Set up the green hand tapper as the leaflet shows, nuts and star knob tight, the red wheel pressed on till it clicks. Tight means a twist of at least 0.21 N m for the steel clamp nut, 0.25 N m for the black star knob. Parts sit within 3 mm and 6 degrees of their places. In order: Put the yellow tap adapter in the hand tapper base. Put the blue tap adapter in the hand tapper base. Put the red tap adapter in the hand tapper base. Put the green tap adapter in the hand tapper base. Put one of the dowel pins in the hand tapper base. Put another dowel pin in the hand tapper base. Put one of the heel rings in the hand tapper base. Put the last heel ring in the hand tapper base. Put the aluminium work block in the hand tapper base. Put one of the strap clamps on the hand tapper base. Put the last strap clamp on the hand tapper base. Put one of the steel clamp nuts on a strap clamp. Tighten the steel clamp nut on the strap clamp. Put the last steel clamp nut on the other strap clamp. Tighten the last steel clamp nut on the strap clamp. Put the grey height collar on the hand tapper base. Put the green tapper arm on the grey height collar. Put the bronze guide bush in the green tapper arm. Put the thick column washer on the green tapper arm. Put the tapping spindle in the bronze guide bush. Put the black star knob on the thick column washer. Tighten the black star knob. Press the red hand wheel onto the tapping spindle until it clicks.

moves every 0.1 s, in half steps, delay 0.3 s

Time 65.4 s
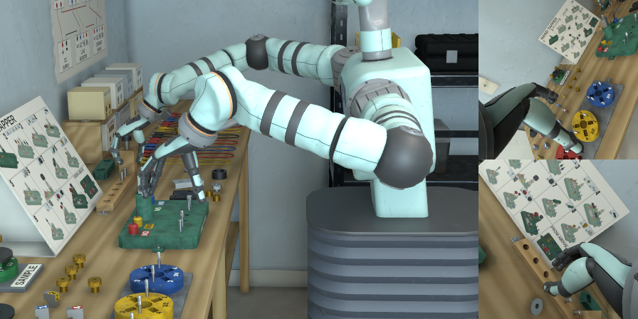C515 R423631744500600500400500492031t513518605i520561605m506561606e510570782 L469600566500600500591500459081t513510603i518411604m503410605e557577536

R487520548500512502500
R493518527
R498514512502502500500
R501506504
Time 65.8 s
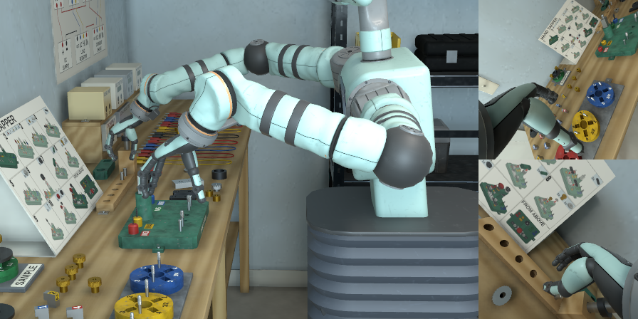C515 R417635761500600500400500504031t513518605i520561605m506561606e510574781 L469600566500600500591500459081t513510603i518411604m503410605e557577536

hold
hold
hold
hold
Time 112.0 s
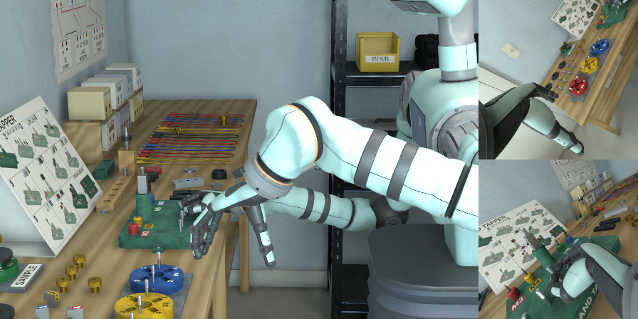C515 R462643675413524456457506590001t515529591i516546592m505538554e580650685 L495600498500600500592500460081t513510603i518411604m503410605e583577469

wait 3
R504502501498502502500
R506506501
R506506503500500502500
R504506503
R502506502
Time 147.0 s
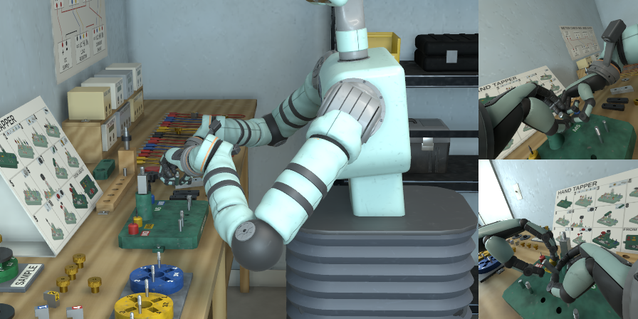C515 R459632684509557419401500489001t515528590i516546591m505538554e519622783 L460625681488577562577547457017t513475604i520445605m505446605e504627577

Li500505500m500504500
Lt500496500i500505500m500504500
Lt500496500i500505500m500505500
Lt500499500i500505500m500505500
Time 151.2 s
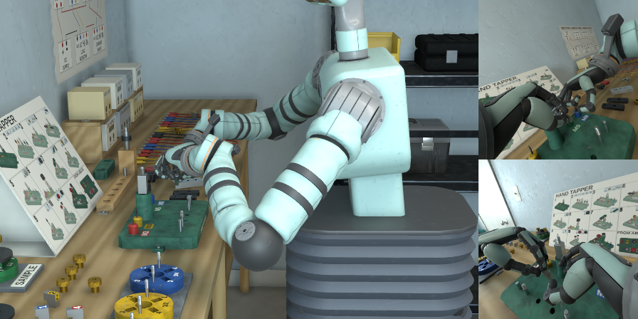C515 R458627690509557419401500489018t514518591i514560592m505537562e520616789 L460625681488577562577547457002t513469604i520456605m505454605e504627577

R508452589526496505500 L502498498496500499500
R513460594528496505500 L505500495490500500500
R517466597529496505500 L508502491484502501500
R521472597529494505500 L508502491480504500500
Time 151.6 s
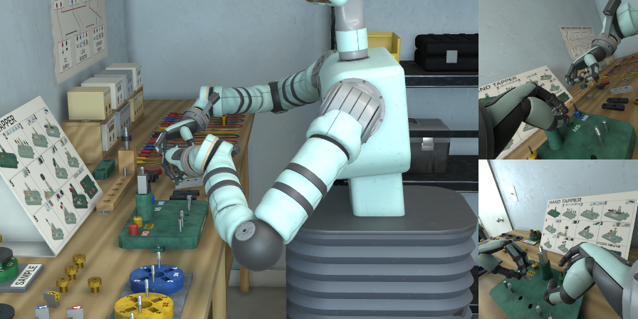C515 R458618708508568427401498488018t514518591i514561592m505537562e525596800 L460625681488578561578546457002t513469604i520456605m505454605e503627577

R525476596529494505500 L510504490474504499500
R524478598529496505500 L510506488470504498500
R524478598530496504500 L508508489468506498500
R524478598530494504500 L508510491466506498500t501495499m500504498
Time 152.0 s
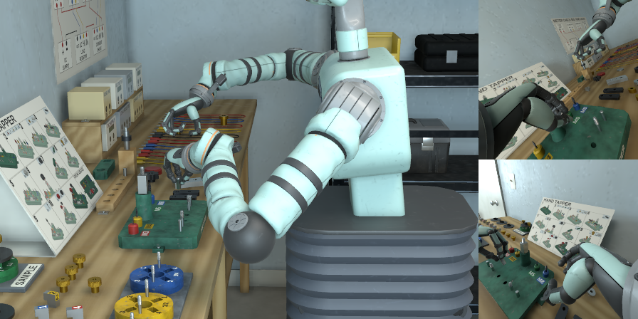C515 R462612731506583444401496484018t514518591i514561592m505537562e539576807 L462627679489587548577538448002t513469604i520456605m505454605e499621576

R524480598530494504500 L508512491466506498500
R524480598532494504500 L508512491468506496500
R526478598532494504500 L505512493471506495500
R527478597530496504500 L505514497472506495500
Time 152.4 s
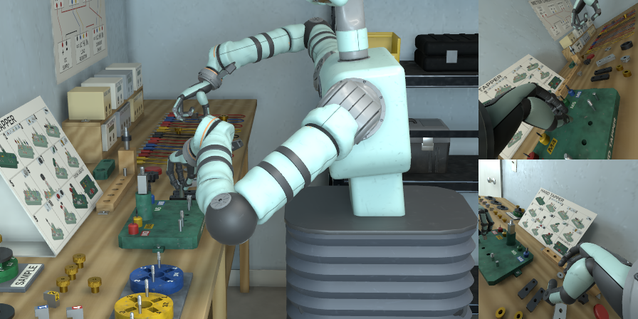C515 R466608754504593463402496480018t514518591i514561592m505537562e552554806 L463631677493596525575522437002t514469605i520456605m505454605e491613579

R525480594528496503500 L504520499476504496500
R524482590528494501500 L502524500484504497500
R520484577524494500500 L502522500492502499500
R517488560520496500500 L502520498
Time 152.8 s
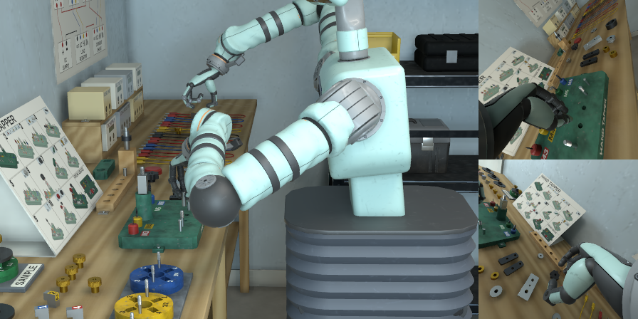C515 R470604776501599485403497475018t514518591i514561592m505537562e561538798 L464635675497600505573505431002t514469605i520456605m505454605e485608584

R513490539 L503516496
R510492522506500499500 L503510496
R506494511
L500498498
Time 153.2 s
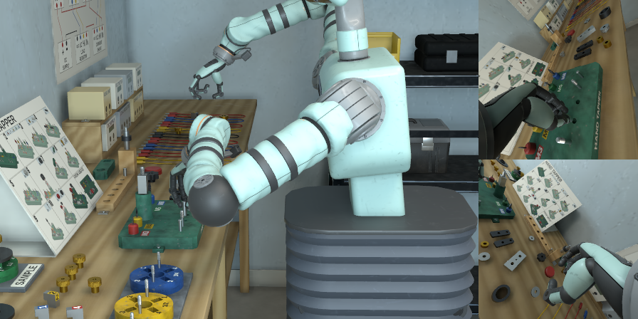C515 R473602791500600499404500472018t514518591i514561592m505537562e565536796 L464640675498600501572502431002t514469605i520456605m505454605e485610585

L500498498
hold
hold
hold
Lt499494498
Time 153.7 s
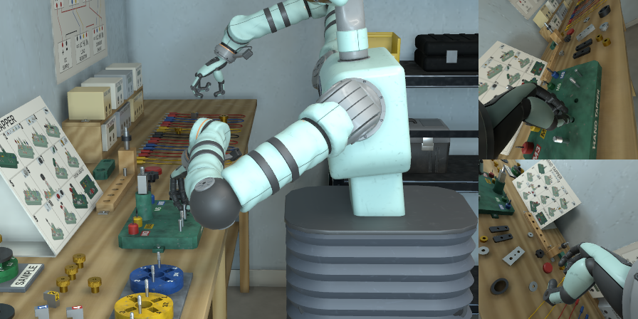C515 R474602793500600500404500472018t514518591i514561592m505537562e565536796 L464641675498600502572502431002t514469605i520456605m505454605e486610585

hold
hold
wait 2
R503496496
hold
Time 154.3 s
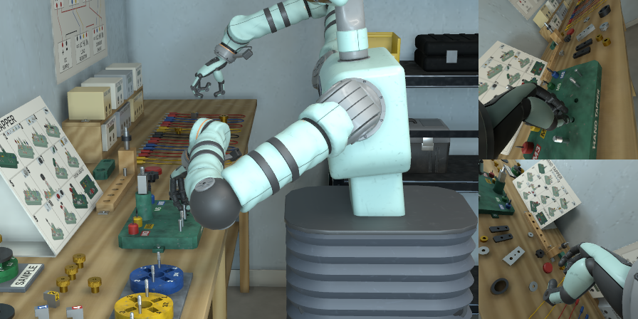C515 R474602792500600500404500472018t514518591i514561592m505537562e565536796 L464641675498600502572502431002t513469605i520456605m505454605e486610585

hold
L503498496507500503500
L503500494513500506500
R503496496 L505502495509500504500
hold
L500500498
L500502500
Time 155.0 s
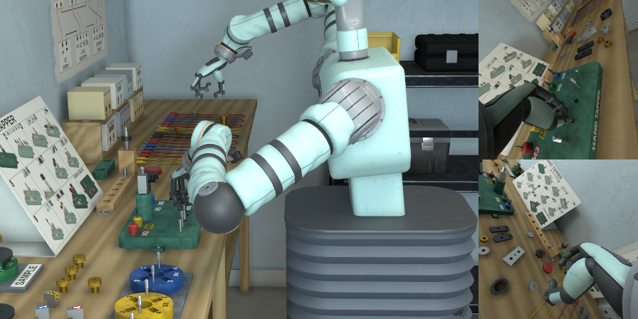C515 R474602792500600500404500472018t514518591i514561592m505537562e565536796 L464641675496600507572508431002t513469605i520456605m505454605e488613582

L502502500
L502502498
hold
hold
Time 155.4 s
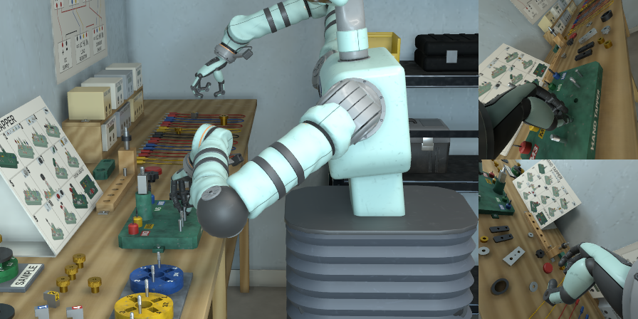C515 R474602792500600500404500472018t514518591i514561592m505537562e565536796 L464642675496600508572509431002t513469605i520456605m505454605e489614582

hold
hold
hold
L502500498
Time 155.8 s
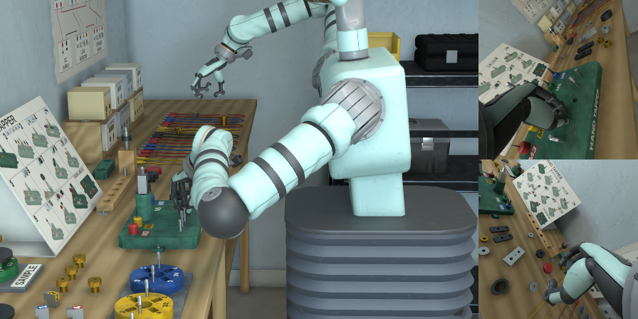C515 R474602792500600500404500472018t514518591i514561592m505537562e565536796 L464643675496600508572509431002t513469605i520456605m505454605e489614582

L503504496
L503504496
L502504498
L502504498
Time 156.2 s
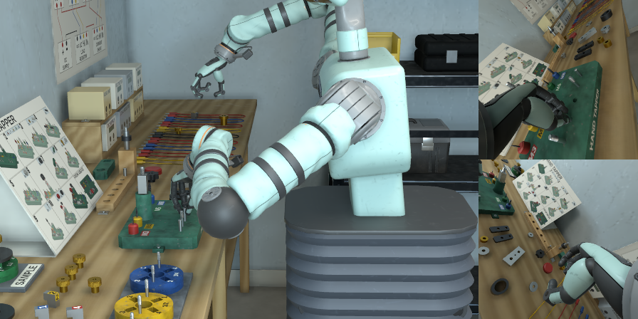C515 R474602792500600500404500472018t514518591i514561592m505537562e565536796 L464643675496600508572508431002t513469605i520456605m505454605e489614582

L502504498
L502502498
L502502498
hold
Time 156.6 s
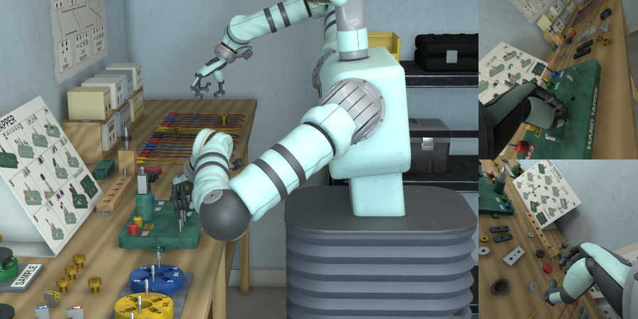C515 R474602792500600500404500472018t514518591i514561592m505537562e565536796 L464645675496600508572509431002t513469605i520456605m505454605e490615582

hold
Lt499496499i499502499m500502499
Lt500499500i500501500m500501500
Lt500501500i500499500m500499500
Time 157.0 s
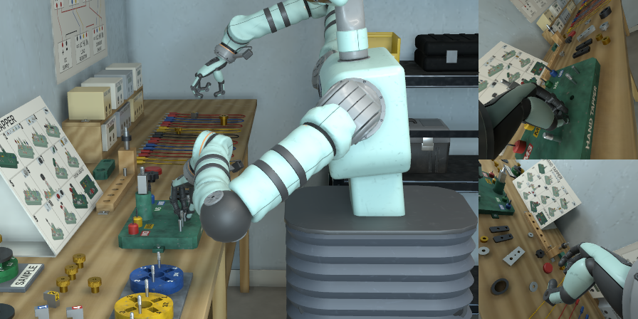C515 R474602792500600500404500472018t514518591i514561592m505537562e565536796 L464646675496600508572508431002t513469604i520456605m505454605e490615582

Lt500501500i500499500m500499500
Lt500502500i500498500m500498500
Lt500503500i500497500m500497500
Lt500506500i500492500m500494500
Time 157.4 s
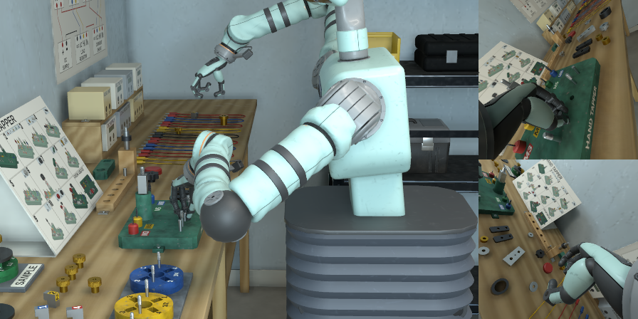C515 R474602792500600500404500472018t514518591i514561592m505537562e565536796 L465646675496600508572509431004t513470605i521455606m505453606e490615582

Li500490500m500492500
Li500493500m500494500
Lm500497500
hold
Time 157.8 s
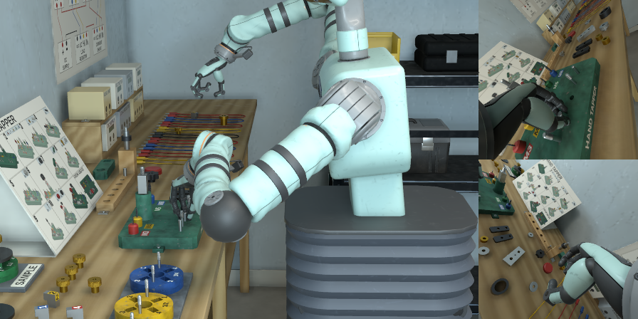C515 R474602792500600500404500472018t514518591i514561592m505537562e565536796 L465646675496600508572508431012t513474605i521450605m505449605e490615582

Li499500500
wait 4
L501496496
hold
hold
L502498498
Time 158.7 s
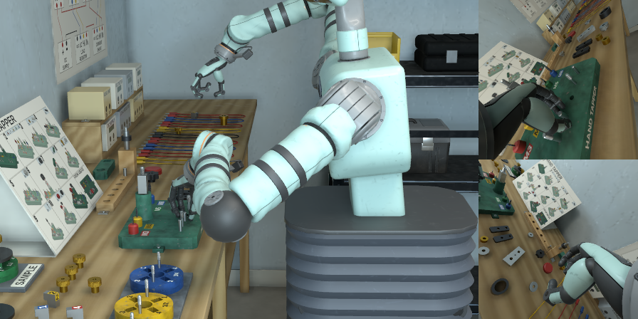C515 R474602792500600500404500472018t514518591i514561592m505537562e565536796 L465646675496600508572508431019t513476605i520445605m505445605e490615582

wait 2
Rt500498503i500503504m500500503
Rt501491510i501512511m499503518
Rt502480514i502522513m499521536
Rt501476510i504524508m500541538
Rt500480503i504514502m501549525
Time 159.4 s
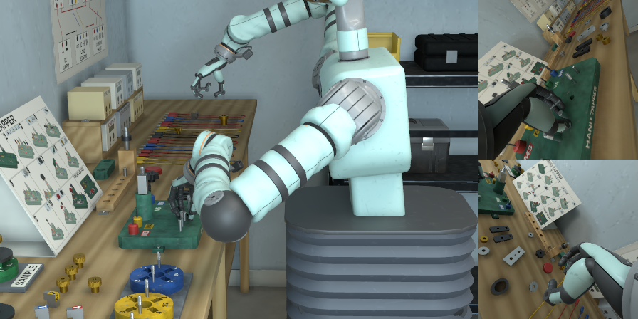C515 R474602792500600500404500472022t514516594i514565597m505536567e565536796 L464646675496600508572508431019t513476605i520445605m505445605e490615582

Rt498489499i505506499m501536509
Rt498494499i503502500m501519501
hold
hold
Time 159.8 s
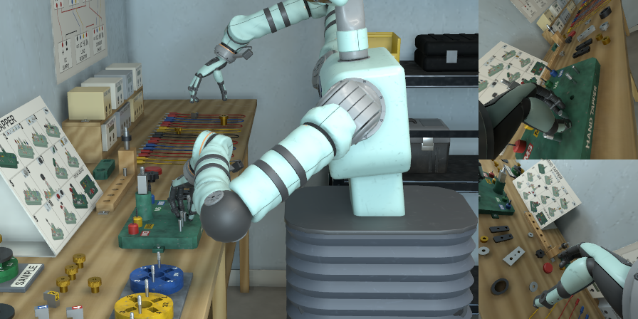C515 R474602792500600500404500472080t514492604i518587605m505583606e565536796 L464646675496600508572508431019t513476605i520445605m505445605e490615582

hold
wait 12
Re504520511
Re509534520
Re509536520
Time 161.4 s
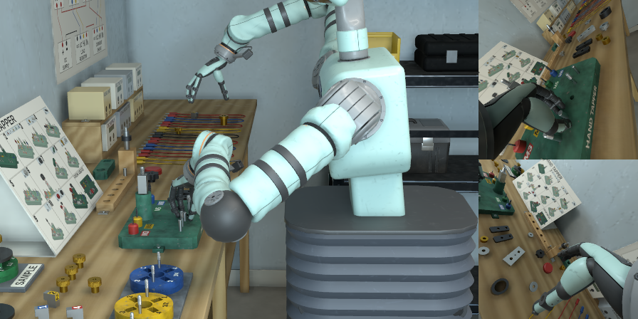C515 R474602792500600500404500472080t513489603i520589604m506589606e565536796 L464646675496600508572508431019t513476605i520445605m505445605e490615582

Re505532517
Re503530515
Re502526513
Re502526511
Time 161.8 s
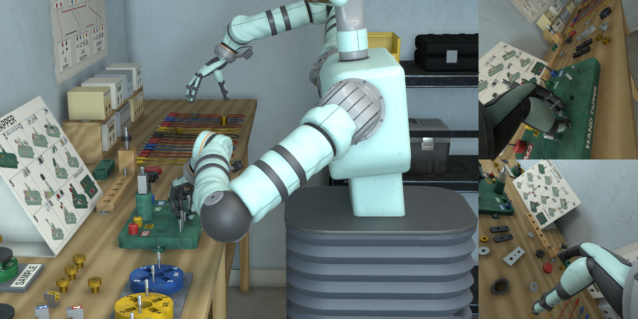C515 R474602792500600500404500472080t513489603i520589604m506589606e567543800 L464646675496600508572508431019t513476605i520445605m505445605e490616582

Re502524511
Re500524510
Re501522508
Re499524508
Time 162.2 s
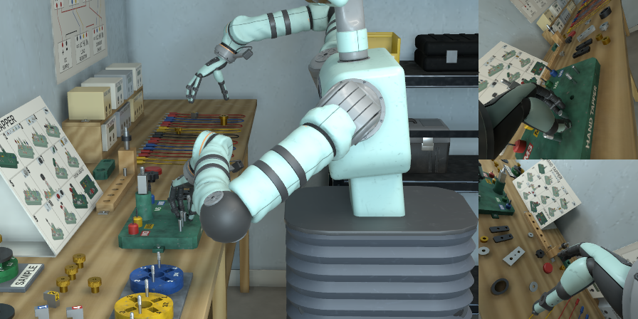C515 R474602792500600500404500472080t513489603i520589604m506589606e568549802 L464646675496600508572509431019t513476605i520445605m505445605e490616582

Re499524508
Re499522506
hold
hold
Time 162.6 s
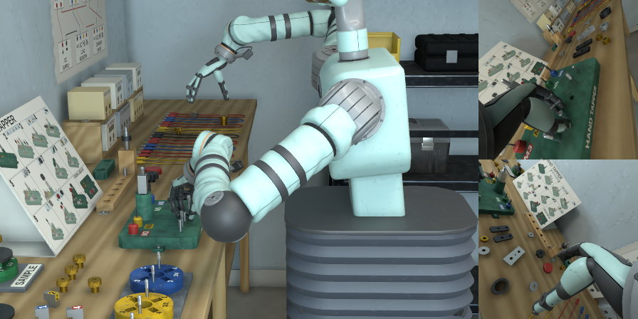C515 R474602792500600500404501472080t513489603i520589604m506589606e568554804 L464646675496600508572509431019t513476605i520445605m505445605e490615582

hold
hold
hold
hold
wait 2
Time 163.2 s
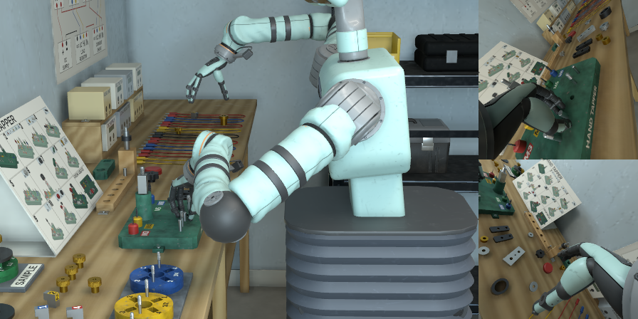C515 R474602792500600500404500472080t513489603i520589604m506589606e569555804 L464646675496600508572508431019t513476605i520445605m505445605e490616582

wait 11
R487500492500502500500t500504501i500497501m500499500 L502484498
R472504487500504500500t500511501i500491501m500494500 L501468496
R452508483500506500500t500516501i500486501m500489500 L498452491500498500500
R433512477500510502500t500514501i500488500m500489500 L497438485498496500500
R418516472502512502500t500512500i500490500m500489500 L488430465498494500500
R410518469502512502500t500512500i500490500m500488500 L478428443498492498500
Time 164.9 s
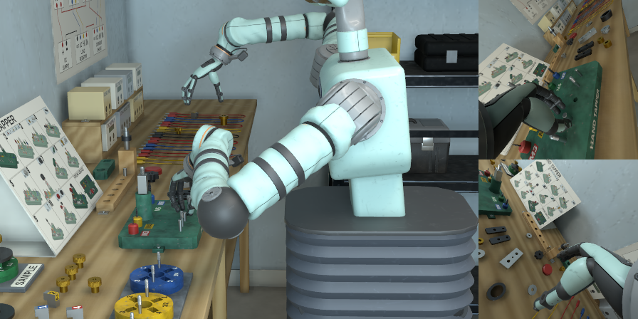C515 R467603790501600500403501475071t513499605i520580606m506584606e562554805 L464639674496600508572509432019t513476605i520445605m505445605e488612582

R407518466500514502500t500512500i500489500m500488500e397484487 L470438421498490498500
R405520466500514502500t500511500i500489500m500488500 L466452408498490498500
R405520466502514502500t500508500i500495500m500488500 L463466404498492498500
R407526466502514502500t500503500i500494500m500494500 L463474402498492498500
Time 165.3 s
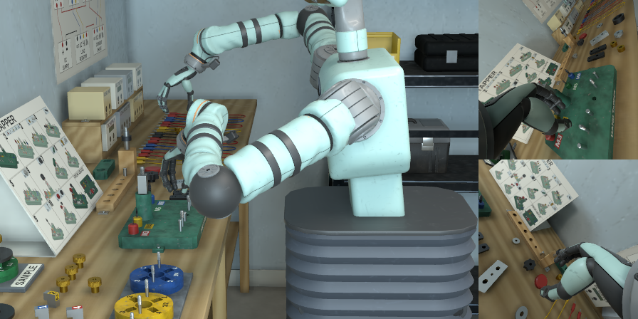C515 R448608784501600499401501485043t513513605i520567606m506570606e541551804 L460625663496600506577507436019t513476605i520445605m505445605e488599572

R412538471502514502500t500503500i500496500m500494500 L470474399498490498500
R421552475502514502500t500503499i500496499m500498499 L474474398498490500500
R441566481502514502500t500502500i500498500m500498500 L482474399498492500500
R462574487501514504500 L491474397496492497500
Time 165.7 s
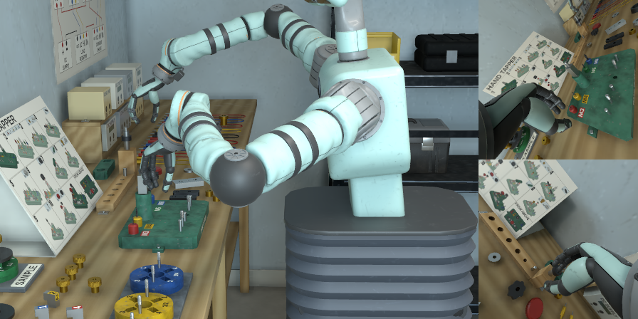C515 R427615776501600499400501495027t513520605i520559606m505559606e519551796 L452619640497600505581505441019t513476605i520445605m505445605e500589556

R483566495501510504500 L497474396496490497500e570450460
R496554499502508502500 L503474397498490500500
R502540500 L509474396498492500500
R504524501 L513476395498492498500
